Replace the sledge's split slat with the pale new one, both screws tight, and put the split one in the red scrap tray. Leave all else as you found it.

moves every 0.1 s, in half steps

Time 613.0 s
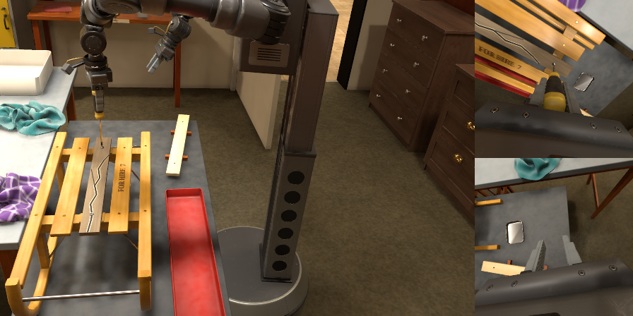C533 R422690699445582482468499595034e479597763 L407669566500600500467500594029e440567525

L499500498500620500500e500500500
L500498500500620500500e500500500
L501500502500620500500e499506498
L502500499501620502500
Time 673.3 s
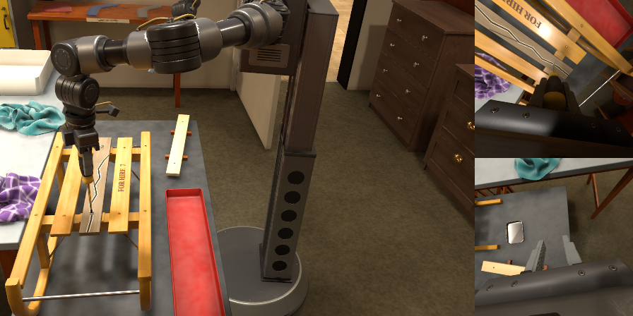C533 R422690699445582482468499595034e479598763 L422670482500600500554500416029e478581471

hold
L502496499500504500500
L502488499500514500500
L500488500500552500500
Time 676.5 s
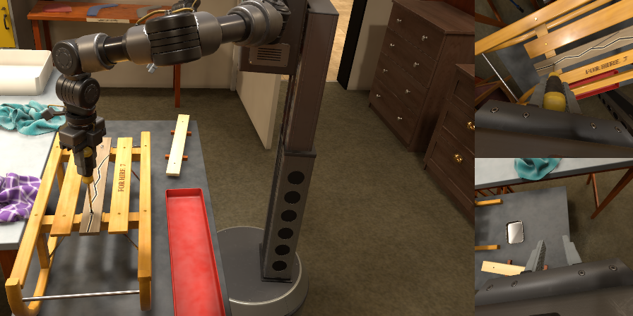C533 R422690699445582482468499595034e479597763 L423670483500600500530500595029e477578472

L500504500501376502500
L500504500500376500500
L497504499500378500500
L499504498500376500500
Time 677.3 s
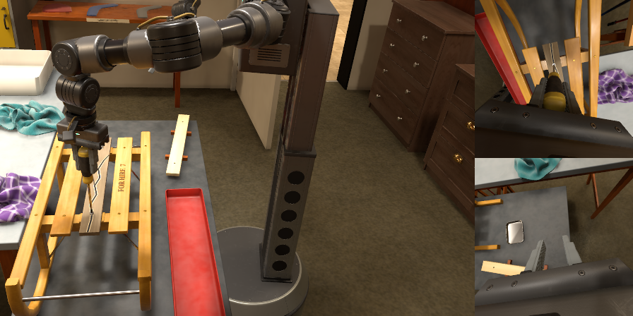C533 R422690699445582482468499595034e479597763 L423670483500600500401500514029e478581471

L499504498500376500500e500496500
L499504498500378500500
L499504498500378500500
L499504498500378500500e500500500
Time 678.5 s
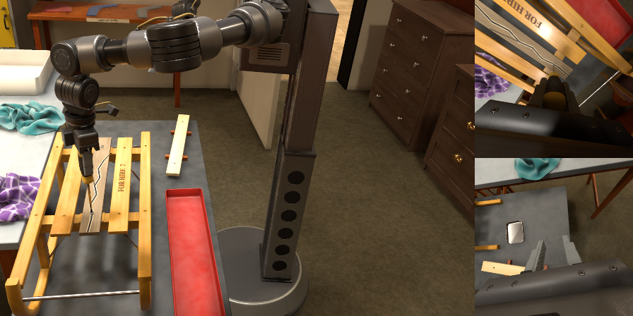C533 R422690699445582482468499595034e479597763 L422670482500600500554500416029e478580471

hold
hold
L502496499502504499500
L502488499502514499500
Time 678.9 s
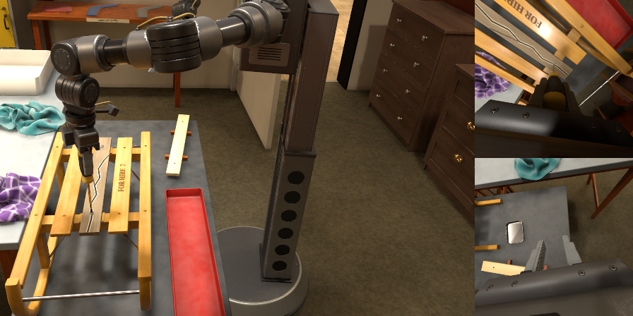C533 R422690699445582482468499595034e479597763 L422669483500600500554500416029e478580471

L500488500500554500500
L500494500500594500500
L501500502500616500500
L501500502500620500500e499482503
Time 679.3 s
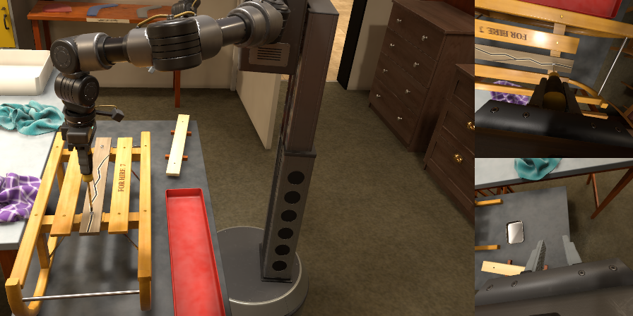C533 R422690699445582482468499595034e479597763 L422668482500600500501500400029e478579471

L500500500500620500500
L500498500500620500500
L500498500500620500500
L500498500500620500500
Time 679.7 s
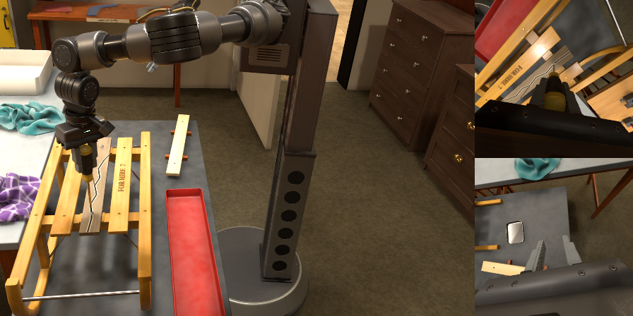C533 R422690699445582482468499595034e479597763 L422668483500600500424500435029e478576472

L500500500500620500500e497484503
L501498502500620500500
L501498502498620501500e502496499
L500500500500620500500
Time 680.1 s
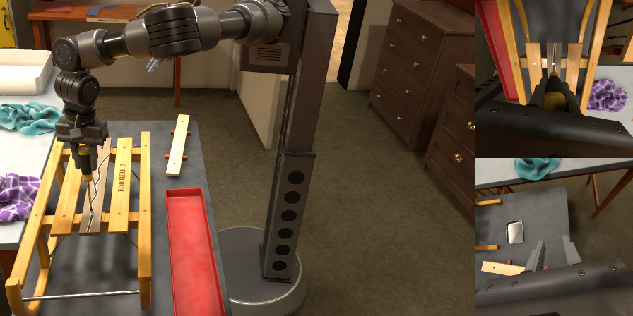C533 R422690699446582482468499595034e479597763 L422668483500600500401500515029e477574473

L502500499500620500500
L500498500500622500500e502500499
L500498500500622500500
L502500499500622500500e500502500
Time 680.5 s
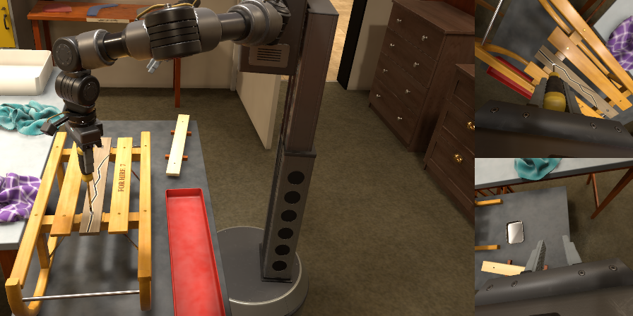C533 R422690699445582482468499595034e479598763 L422668483500600500447500585029e477574473

L500498500500622500500
L502500499500620500500
L500500500500620500500e500502500
L500500500500620500500
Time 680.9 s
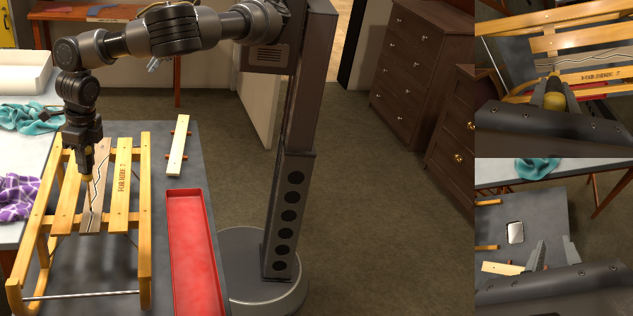C533 R422690699445582482468499595034e479598763 L422668483500600500530500595029e477574473

L502500499500622500500e503508497
L500500500502612499500
L502506499500572500500
L498510501500520500500
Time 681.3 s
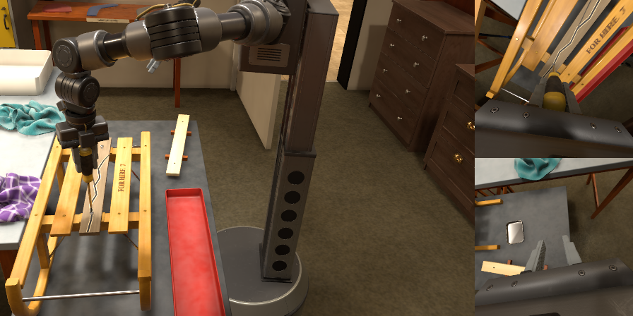C533 R422690699445582482468499595034e479597763 L422669482500600500586500551029e477574472

L500510500500458500500
L500506500500408500500
L500504500501382502500
L500504500501376502500
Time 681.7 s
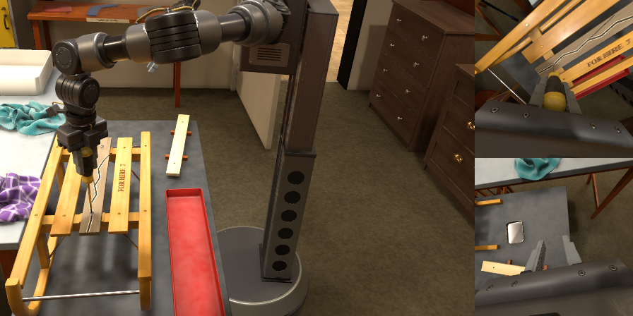C533 R422690699445582482468499595034e479597763 L423670483500600500550500586029e477577472

L500504500501378502500e500508500
L500504500501378502500
L498504501500376500500
L498504501500376500500
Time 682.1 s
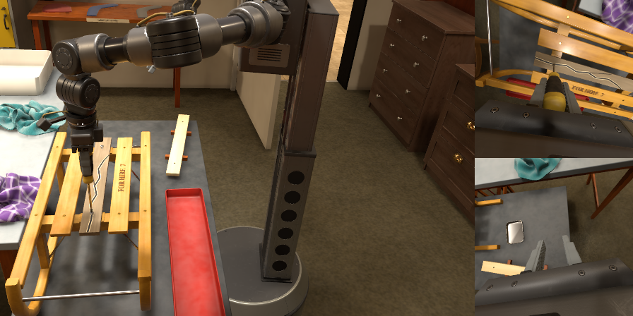C533 R422690699445582482468499595034e479597763 L423670483500600500466500594029e478579472

L499504498501378502500
L499504498501378502500e506506495
L499504498501376502500e502496499
L500504500500376500500
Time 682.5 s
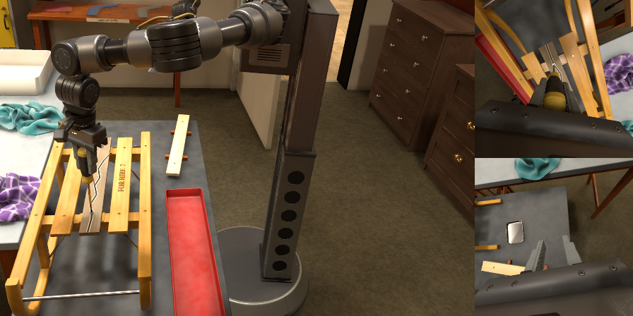C533 R422690699445582482468499595034e479598763 L422669483500600500407500535029e478580471

L500504500500376500500e500502500
L499504498500378500500e500496500
L499504498500378500500
L499504498500378500500
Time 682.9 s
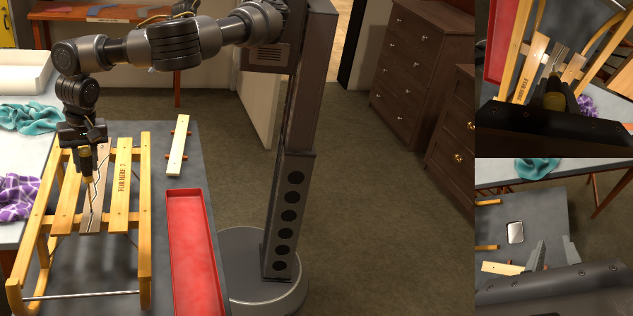C533 R422690699445582482468499595034e479597763 L422669483500600500413500451029e478580471

L499504498500378500500e500498500
L501504497500378500500
L500504500500376500500
L502504499500378500500e502498499
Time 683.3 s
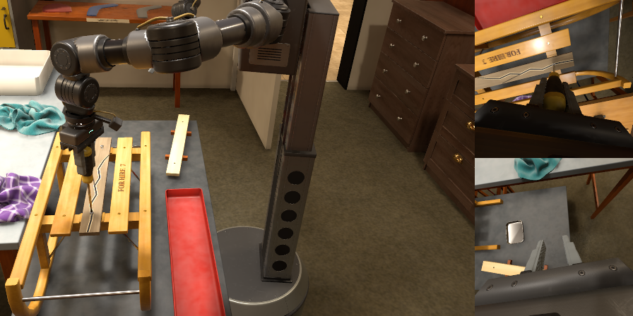C533 R422690699445582482468499595034e479597763 L422669483500600500481500402029e478581471

L502504499500376500500
L502504499500386500500
L499504498500428500500
L499504498502472499500e500498500
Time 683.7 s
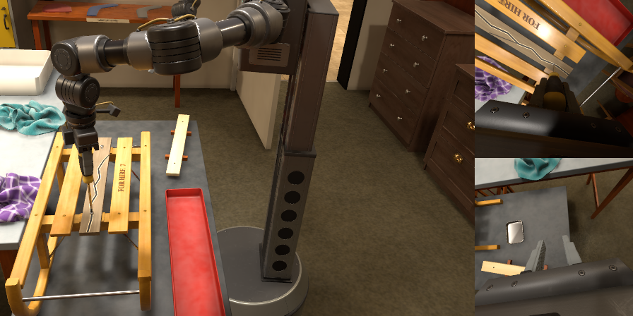C533 R422690699445582482468499595034e479597763 L422669483500600500552500415029e478581471

hold
hold
L500504500500500500500
hold
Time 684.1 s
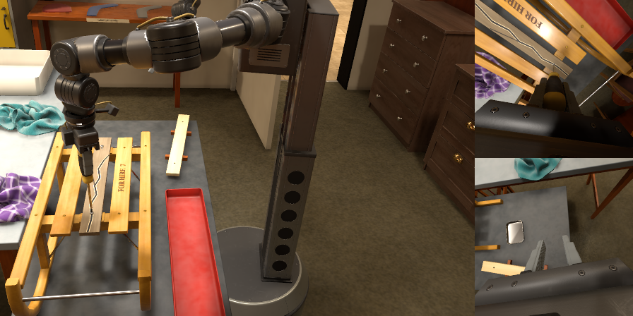C533 R422690699445582482468499595034e479597763 L422669483500600500555500416029e478581471

L502502499
L502494499
L500484500
L498466501e499478503
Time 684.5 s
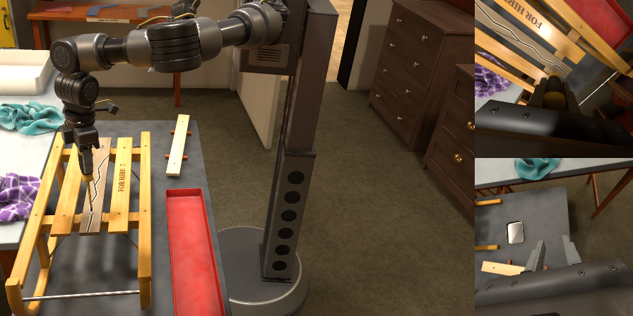C533 R422690699446582482468499595034e479598763 L422668482500600500555500416029e478580471

L501452502e500464504
L501446502e505456502
L503450501e505462502
L500462500e502470504
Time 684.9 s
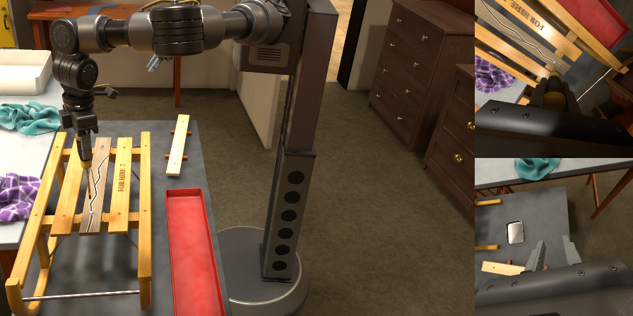C533 R422690699445582482468499595034e479597763 L422657483500600500554500416029e479572472

L500476500
hold
L500496500
hold
hold
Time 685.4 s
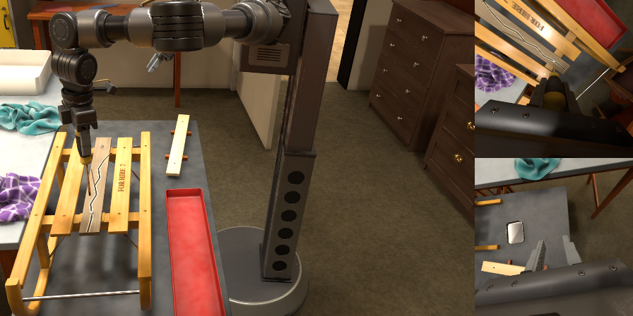C533 R422690699446582482468499595034e479597763 L422655483500600500554500416029e479570472

B500500502
B500500509
B500500519
L501500497 B500500531
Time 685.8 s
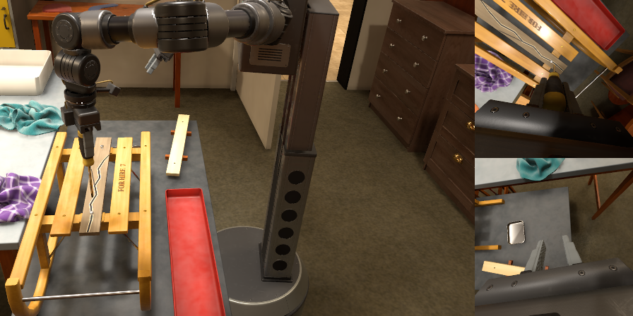C533 R420690696446582481466500594034e476597762 L426655480500600500557500417029e483570470

R500498496 B500500540
L503500497 B500500549
L503500497 B500500558
R499500498 B500500565
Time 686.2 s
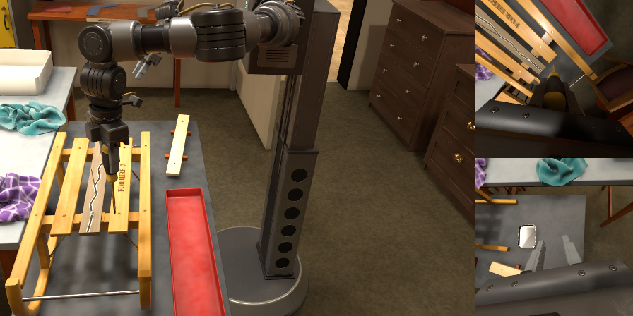C533 R410690678449582473453499588034e456597750 L446655464500600500567500426029e504570463

B500500571
L502498499 B500500576
B500500580
B500500583
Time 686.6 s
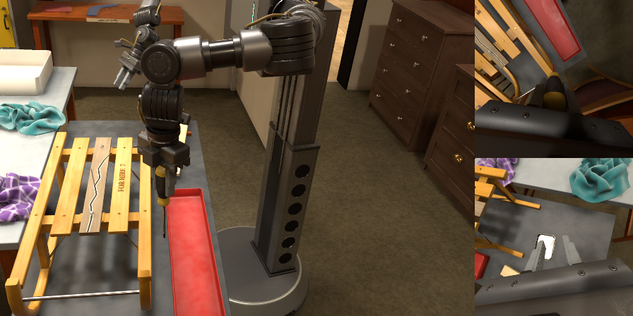C533 R400690647456582463435499576034e429597728 L481655446500600500582500442029e538570458

L503500501 B500500584
B500500583
B500500582
B500500579
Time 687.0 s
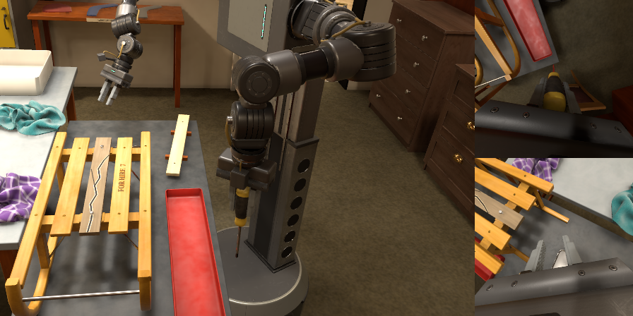C533 R397690611466582454419499558034e406597696 L525655436500600500593500464029e577570461

B500500573
B500500568
B500500562
L498498501 B500500554
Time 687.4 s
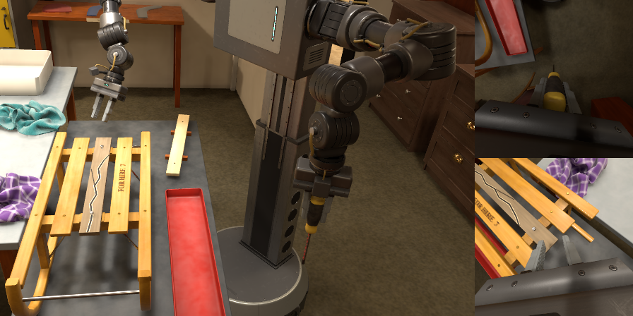C533 R401690581476582448409499541034e393597667 L561655436500600500599500483029e608570471

B500500546
R499500503 B500500536
B500500526
L496498502 B500500516
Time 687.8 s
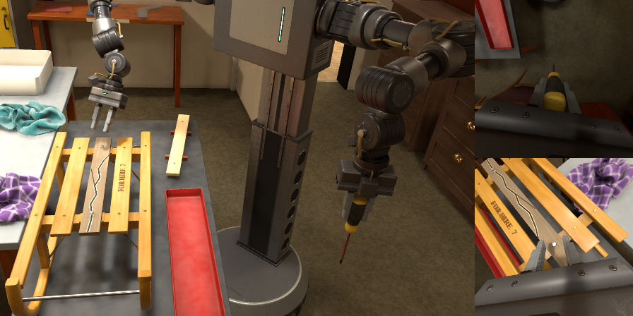C533 R406690566482582446405499530034e388597650 L581655438500600500600500494029e624570479

R498500505 L494498501
hold
hold
hold
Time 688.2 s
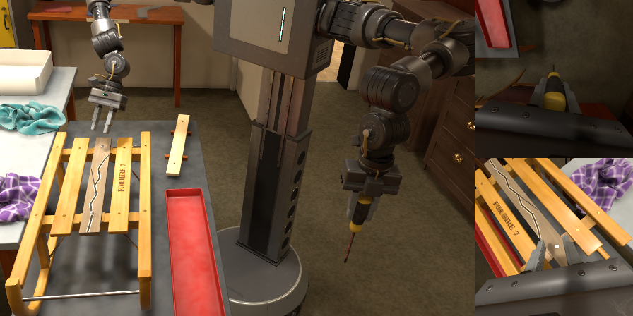C533 R406690565483582445404499529034e388597649 L583655439500600500600500496029e625570479

hold
hold
R500506500500500500490
R500516500
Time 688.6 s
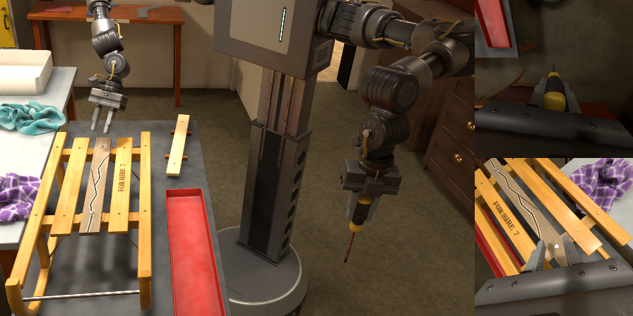C533 R407690565483582445404499529034e388598649 L583655439500600500600500495029e624570479

R500528500
R501538502
R501542502499502498500
R503542501
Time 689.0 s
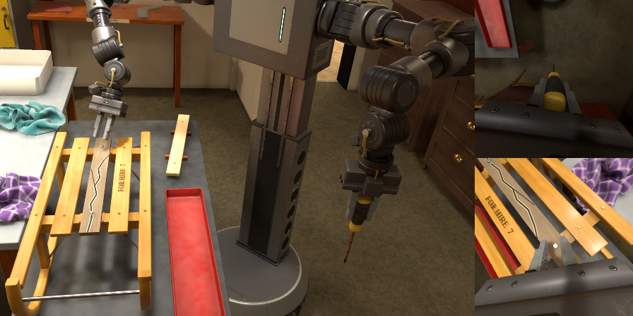C533 R407697565483582445404500530024e388602647 L582655439500600500600500495029e624570479

R500534500
R500526500
R500518500
R500512500
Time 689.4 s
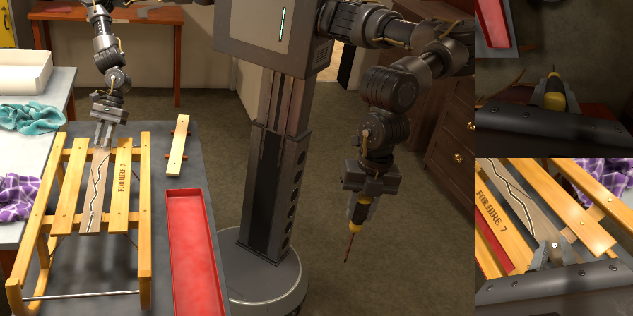C533 R407703565483582445405500530024e389606645 L582655439500600500600500495029e624570479

hold
R500500500
hold
R501500502500500500476
hold
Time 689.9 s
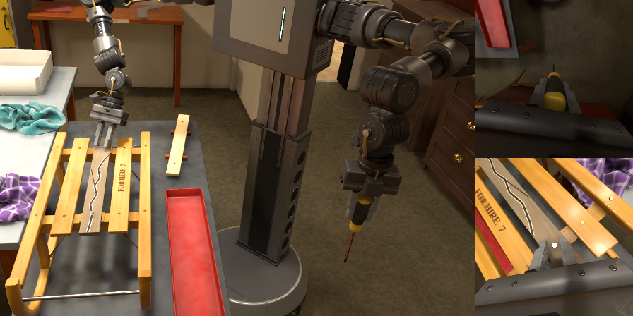C533 R407704565483582445405500530023e389606645 L582655439500600500600500495029e624570479

hold
hold
hold
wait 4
Re506516517
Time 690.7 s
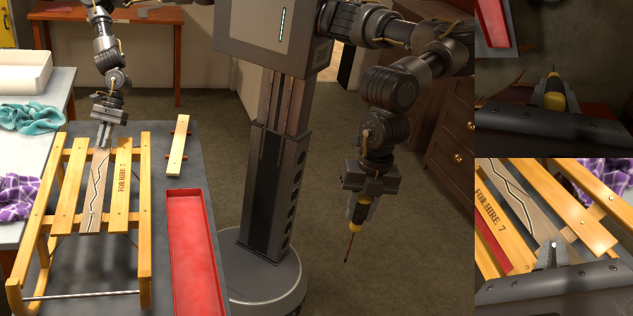C533 R407704565483582445405500530009e389606645 L582655439500600500600500495029e624570479

Re510530533
Re514536535
Re512530532
Re514532527
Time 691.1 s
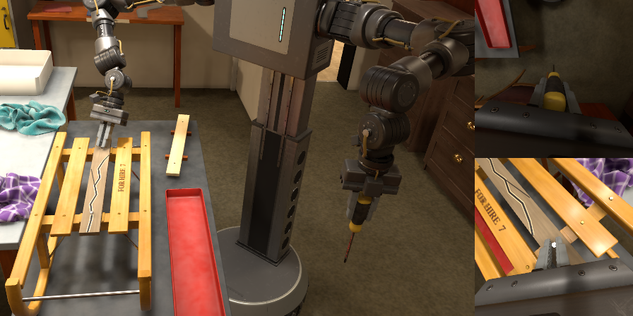C533 R407704565483582445405500530009e391613652 L582655439500600500600500495029e624570479

Re515532528
Re516532526
Re517532523
R500500500e519534522
